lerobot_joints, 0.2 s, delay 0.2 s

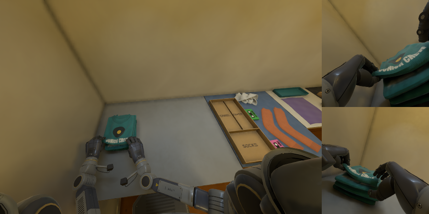R joints -4 -3 -60 75 -105 -43 131, 381 152 92, 61 50 -62, 72 -1 70, 45, tips 15 17 125, 21 77 126, 4 77 125, -12 77 121, -27 80 109. L joints 18 -21 13 92 112 -32 -116, 439 311 94, 72 3 -69, -69 1 -72, 0, tips 16 -37 125, 23 -54 127, 4 -49 126, -13 -47 121, -27 -49 110. Torso joints 683. Base. Camera 108 -10 741, 65 -9 -76, -14 -99 0
{"right_j1.pos": -4.2, "right_j2.pos": -3.1, "right_j3.pos": -60.3, "right_j4.pos": 74.7, "right_j5.pos": -104.8, "right_j6.pos": -43.1, "right_j7.pos": 131.3, "right_grip.pos": 47, "right_thumb_x.pos": 14.9, "right_thumb_y.pos": 16.6, "right_thumb_z.pos": 124.6, "right_index_x.pos": 20.9, "right_index_y.pos": 77.0, "right_index_z.pos": 125.5, "right_middle_x.pos": 4.4, "right_middle_y.pos": 77.0, "right_middle_z.pos": 125.2, "right_ring_x.pos": -12.4, "right_ring_y.pos": 77.5, "right_ring_z.pos": 121.5, "right_little_x.pos": -27.4, "right_little_y.pos": 79.5, "right_little_z.pos": 109.2, "left_j1.pos": 18.4, "left_j2.pos": -20.9, "left_j3.pos": 13.1, "left_j4.pos": 92.2, "left_j5.pos": 111.9, "left_j6.pos": -32.3, "left_j7.pos": -115.5, "left_grip.pos": 0, "left_thumb_x.pos": 15.5, "left_thumb_y.pos": -36.9, "left_thumb_z.pos": 125.3, "left_index_x.pos": 22.6, "left_index_y.pos": -54.1, "left_index_z.pos": 126.7, "left_middle_x.pos": 3.7, "left_middle_y.pos": -48.7, "left_middle_z.pos": 126.4, "left_ring_x.pos": -12.8, "left_ring_y.pos": -47.2, "left_ring_z.pos": 121.2, "left_little_x.pos": -27.2, "left_little_y.pos": -48.7, "left_little_z.pos": 109.7, "t1.pos": 683.0, "forward.pos": 0.0, "left.pos": 0.0, "turn_left.pos": 0.0}

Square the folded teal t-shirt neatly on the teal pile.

{"right_j1.pos": -4.2, "right_j2.pos": -3.1, "right_j3.pos": -60.3, "right_j4.pos": 74.7, "right_j5.pos": -104.8, "right_j6.pos": -43.1, "right_j7.pos": 131.3, "right_grip.pos": 48, "right_thumb_x.pos": 14.8, "right_thumb_y.pos": 16.6, "right_thumb_z.pos": 124.7, "right_index_x.pos": 20.9, "right_index_y.pos": 77.1, "right_index_z.pos": 125.5, "right_middle_x.pos": 4.4, "right_middle_y.pos": 77.0, "right_middle_z.pos": 125.2, "right_ring_x.pos": -12.4, "right_ring_y.pos": 78.0, "right_ring_z.pos": 121.4, "right_little_x.pos": -27.3, "right_little_y.pos": 79.5, "right_little_z.pos": 109.3, "left_j1.pos": 19.6, "left_j2.pos": -22.2, "left_j3.pos": 12.4, "left_j4.pos": 92.6, "left_j5.pos": 114.1, "left_j6.pos": -33.6, "left_j7.pos": -117.5, "left_grip.pos": 0, "left_thumb_x.pos": 16.1, "left_thumb_y.pos": -55.3, "left_thumb_z.pos": 118.8, "left_index_x.pos": 20.7, "left_index_y.pos": -42.7, "left_index_z.pos": 122.5, "left_middle_x.pos": 4.4, "left_middle_y.pos": -42.8, "left_middle_z.pos": 123.5, "left_ring_x.pos": -12.7, "left_ring_y.pos": -47.0, "left_ring_z.pos": 121.1, "left_little_x.pos": -27.1, "left_little_y.pos": -48.7, "left_little_z.pos": 109.7, "t1.pos": 683.0, "forward.pos": 0.1, "left.pos": 0.0, "turn_left.pos": 0.0}
